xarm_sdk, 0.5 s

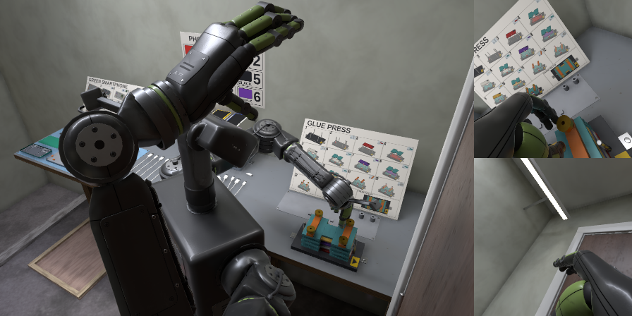R 56 -199 770, 91 15 -39, 39 4 92, 96, tips 15 -12 123, 21 106 124, 4 106 125, -13 107 122, -28 104 102. L 498 12 109, 1 0 -100, -83 -56 -1, 26, tips 15 -28 124, 24 -69 125, 6 -69 125, -10 -40 66, -21 -39 59. Base. Camera -174 -555 920, 38 74 -55, 87 -49 -4
right.set_servo_cartesian([55.9, -199.0, 770.5, 113.2, -1.5, 99.0])
right.set_gripper_position(850)
right.move_thumb(15.0, -12.0, 123.1)
right.move_index(21.1, 105.7, 124.2)
right.move_middle(4.0, 106.3, 125.3)
right.move_ring(-12.5, 106.7, 121.6)
right.move_little(-28.1, 104.4, 102.2)
left.set_servo_cartesian([497.5, 12.0, 109.5, -179.7, -0.4, -56.0])
left.set_gripper_position(230)
left.move_thumb(15.5, -28.1, 123.6)
left.move_index(23.5, -69.4, 125.0)
left.move_middle(6.1, -68.7, 124.7)
left.move_ring(-10.0, -40.1, 65.8)
left.move_little(-21.5, -39.2, 59.2)
base.move(0.0, 0.0, 0.0)

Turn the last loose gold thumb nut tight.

right.set_servo_cartesian([56.5, -203.0, 769.9, 113.2, -1.5, 99.0])
right.move_thumb(14.9, -12.0, 123.1)
left.set_servo_cartesian([533.5, -14.7, 109.2, -179.8, -0.3, -56.0])
left.set_gripper_position(273)
left.move_thumb(14.7, -24.0, 124.4)
left.move_index(23.9, -69.2, 125.6)
left.move_middle(6.1, -69.6, 125.4)
left.move_ring(-10.0, -40.2, 66.6)
left.move_little(-21.6, -39.3, 60.1)
